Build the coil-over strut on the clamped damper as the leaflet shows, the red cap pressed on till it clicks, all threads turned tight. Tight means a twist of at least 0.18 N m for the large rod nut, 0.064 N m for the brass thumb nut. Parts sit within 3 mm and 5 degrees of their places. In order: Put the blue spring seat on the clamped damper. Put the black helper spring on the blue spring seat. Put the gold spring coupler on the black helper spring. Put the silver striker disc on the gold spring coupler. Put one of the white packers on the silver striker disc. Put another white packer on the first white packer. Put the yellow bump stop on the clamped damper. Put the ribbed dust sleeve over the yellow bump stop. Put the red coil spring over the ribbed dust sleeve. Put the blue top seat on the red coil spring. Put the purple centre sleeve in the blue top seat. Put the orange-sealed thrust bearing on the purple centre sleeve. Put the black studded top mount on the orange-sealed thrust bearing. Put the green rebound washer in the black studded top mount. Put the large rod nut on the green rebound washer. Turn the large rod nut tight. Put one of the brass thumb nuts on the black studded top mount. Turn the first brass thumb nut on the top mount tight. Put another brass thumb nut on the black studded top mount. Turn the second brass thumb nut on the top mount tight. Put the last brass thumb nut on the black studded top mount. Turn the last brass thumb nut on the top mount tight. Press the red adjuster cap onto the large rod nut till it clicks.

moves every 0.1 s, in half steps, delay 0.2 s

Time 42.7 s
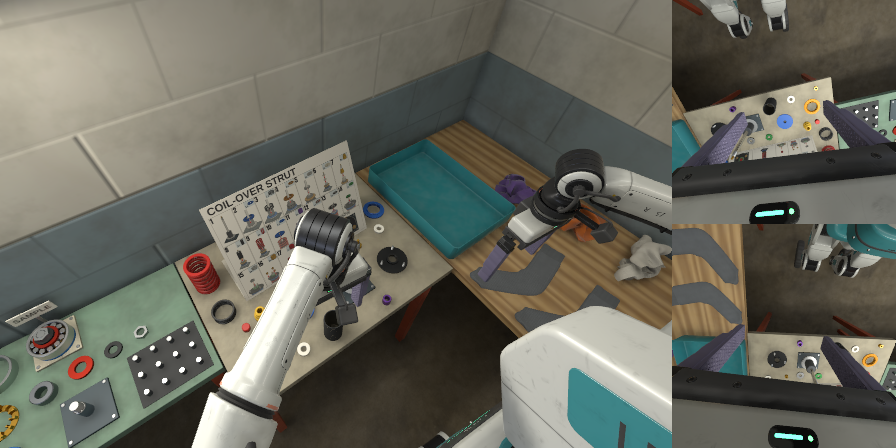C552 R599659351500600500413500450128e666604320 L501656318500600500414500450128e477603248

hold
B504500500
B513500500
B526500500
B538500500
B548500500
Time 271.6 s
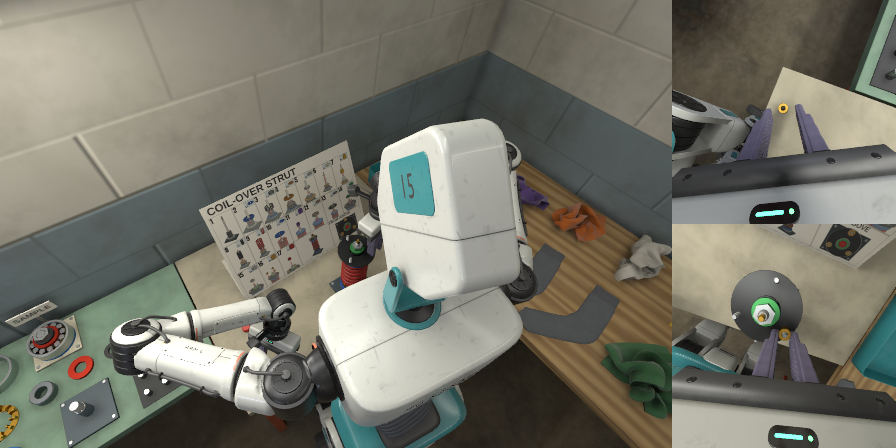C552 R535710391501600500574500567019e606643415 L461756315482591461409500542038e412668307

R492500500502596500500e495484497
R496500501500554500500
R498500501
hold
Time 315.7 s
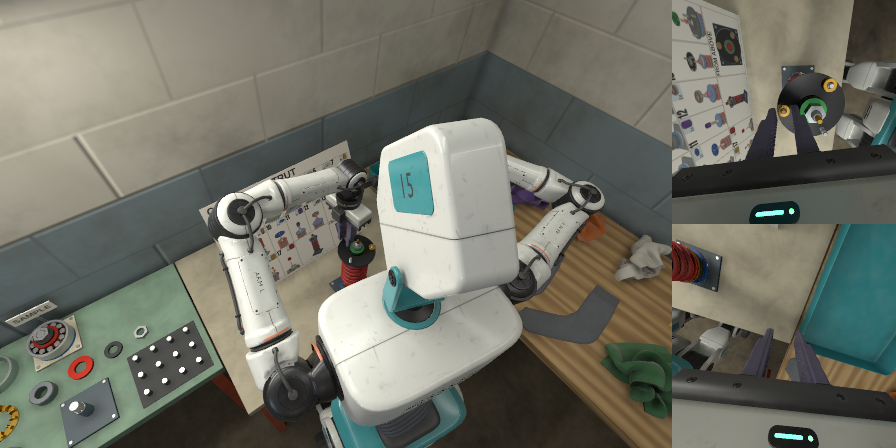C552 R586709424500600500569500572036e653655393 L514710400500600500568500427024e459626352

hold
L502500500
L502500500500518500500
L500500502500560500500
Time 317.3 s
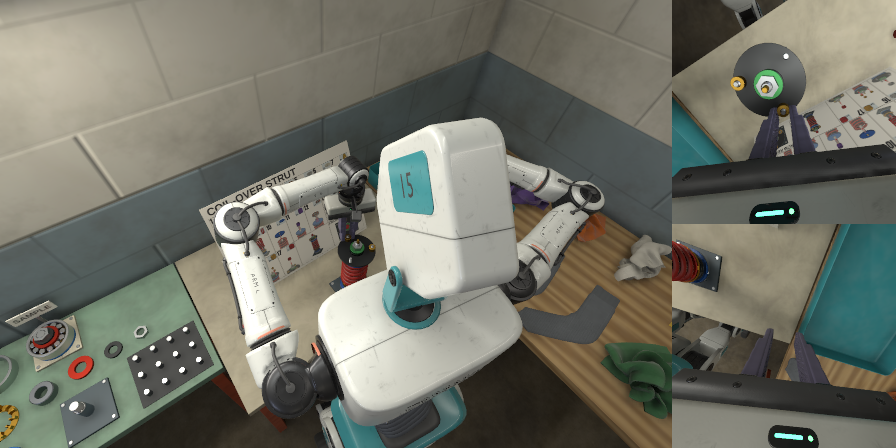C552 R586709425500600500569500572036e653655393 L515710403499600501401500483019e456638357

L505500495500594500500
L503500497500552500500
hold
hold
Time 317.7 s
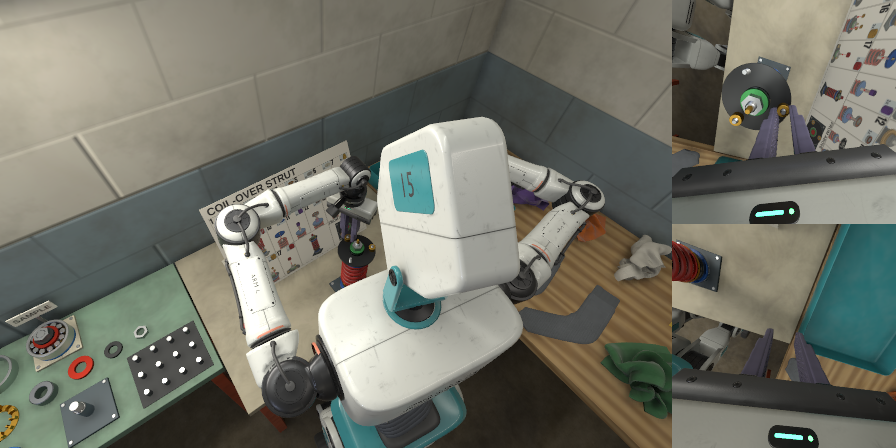C552 R586709424500600500569500572036e653654393 L517710403500600501414500552019e456641358

L499500498500500500510
L499500498500500500506
hold
hold
L500500498498498500500
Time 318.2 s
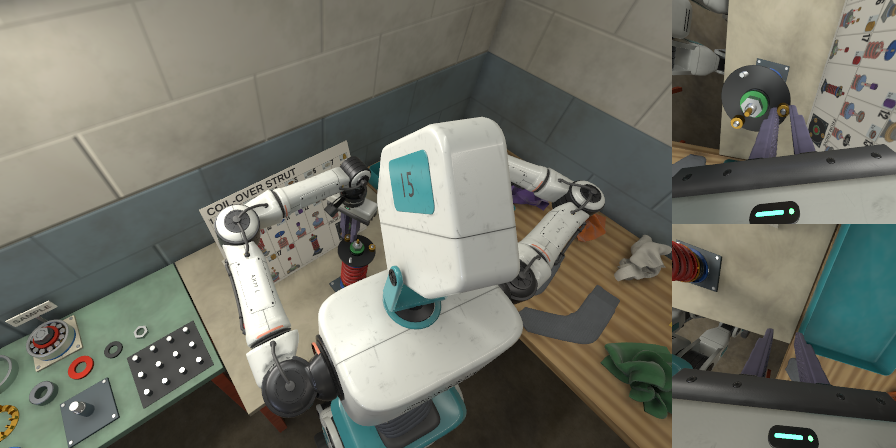C552 R586709424500600500569500572036e653655393 L517710403500600501416500554019e456641358

L500500502498464500500
L498500510500420500500
L494500509500396500500
L491500504500390500500
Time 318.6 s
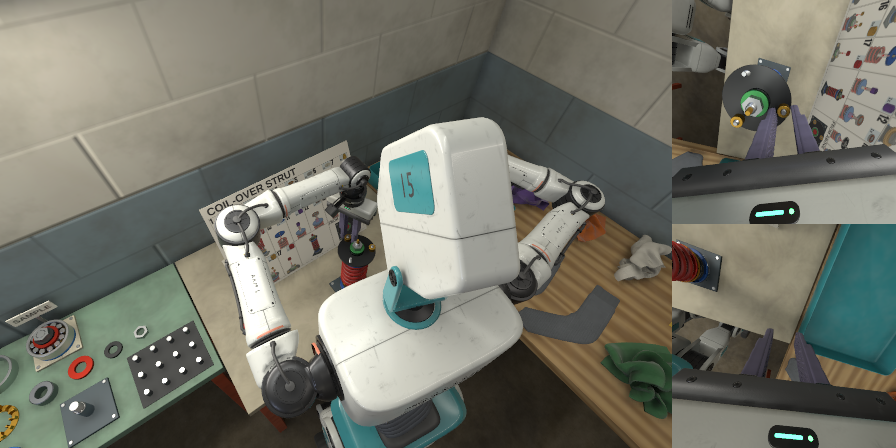C552 R586709424500600500569500572036e653655393 L517710403500600500410500544025e456641358

L488500499500390500500e498476491
L488498497500392500500
L491498496500392500500
L492500492500390500500
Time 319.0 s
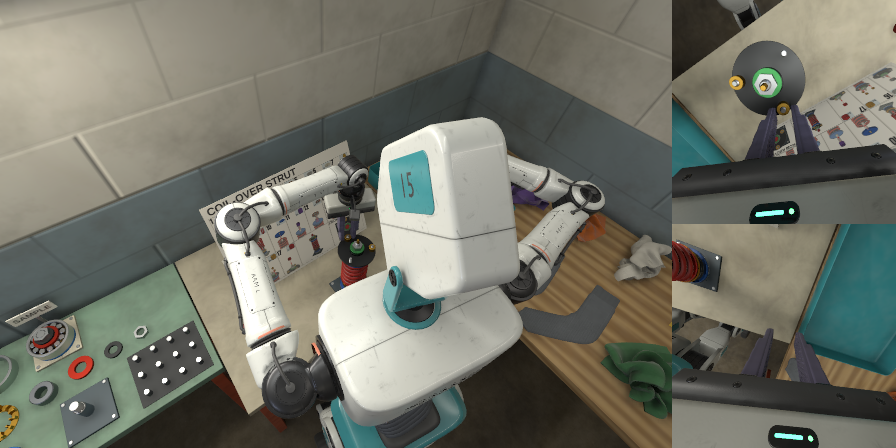C552 R586709424500600500569500572036e653655393 L515710404500600500406500466025e457638357

L494500490500390500500
L495500488500392500500
L499500489500392500500e502474490
L501500490498390500500e507470489
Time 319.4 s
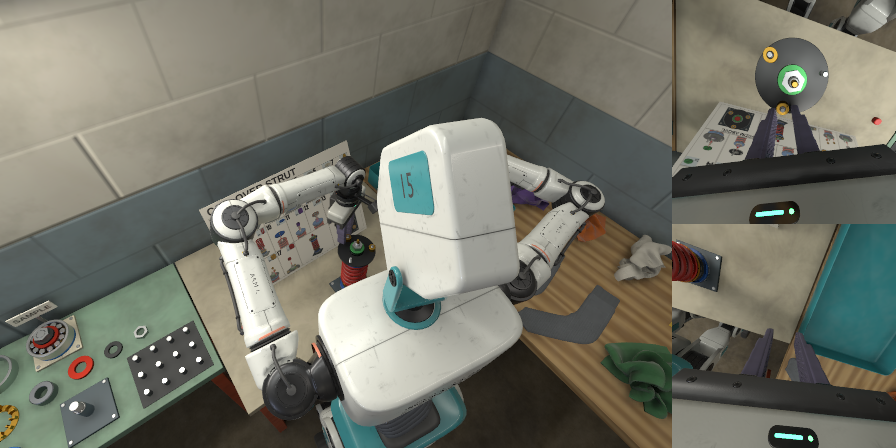C552 R586709424500600500569500572036e653655393 L513710402499600500461500408025e456634355

L506500491500390500500
L512500495500394500500
L511500499500428500500
L508500500500472498500
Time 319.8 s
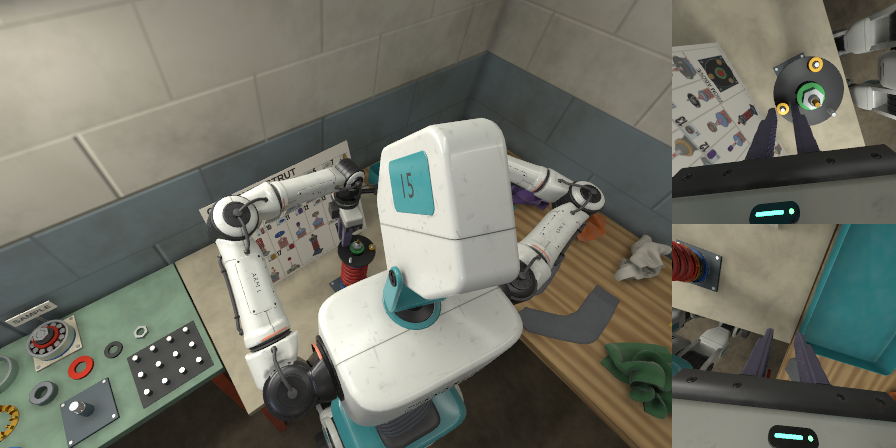C552 R586709424500600500569500572036e653655393 L513710400500600500541500409025e457628353

hold
hold
L502500499500502500485
hold
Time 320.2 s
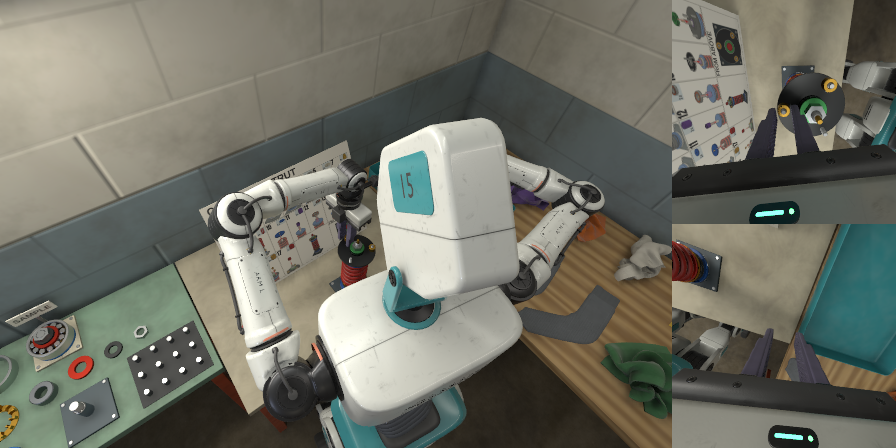C552 R586709424500600500569500572036e653655393 L514710400500600500568500427024e459626353

hold
hold
hold
hold
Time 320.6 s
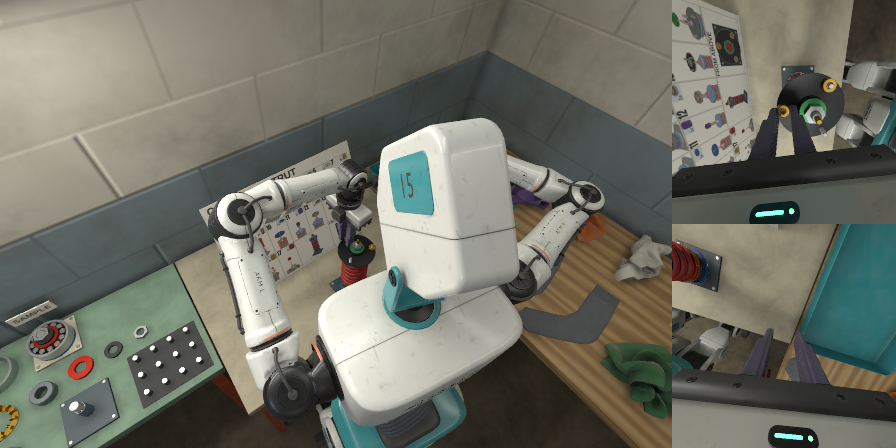C552 R586709424500600500569500572036e653655393 L514710400500600500568500426019e459626353

L502500500498516500500
L500500502498556500500
L499500504500590498500
L500500506500602498500e490522506
L500500506498604500500
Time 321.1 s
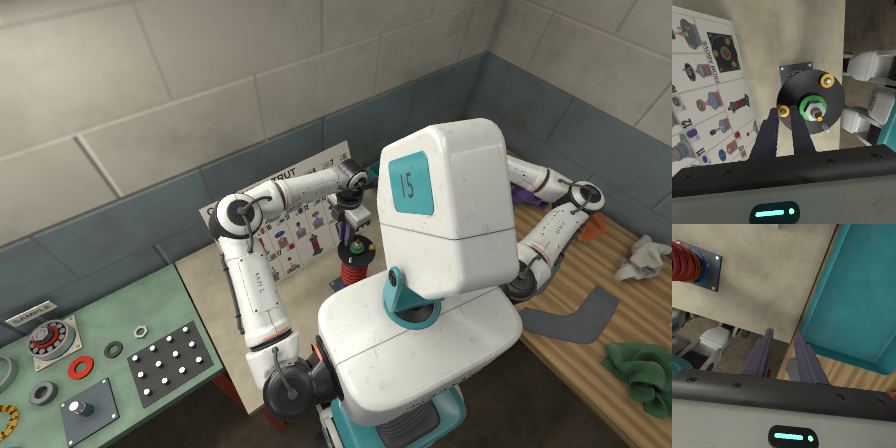C552 R586709424500600500569500572036e653655393 L514710400499600500553500415019e458627353

L503500505500604500500
L503500505500604498500
L505500503498604500500
L505500503498604500500e500516506
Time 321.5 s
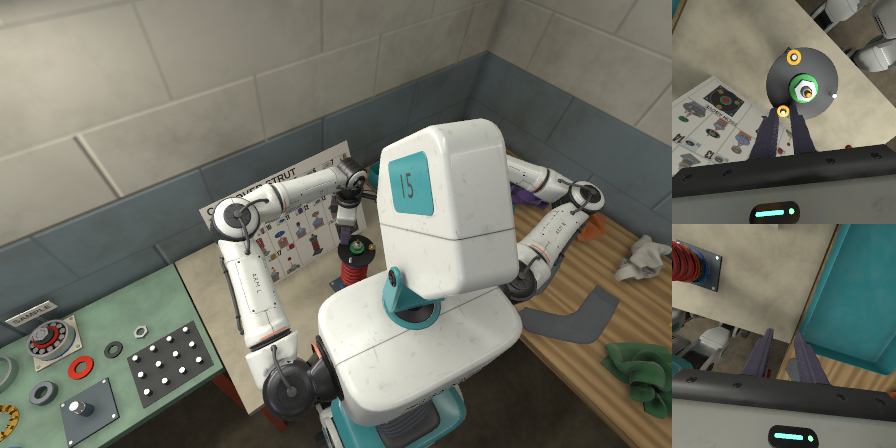C552 R586709424500600500569500572036e653655393 L514710402499600500479500402019e457632355

L506500501498604500500
L506500501500600500500
L504500501500590500500
L504500501500568500500
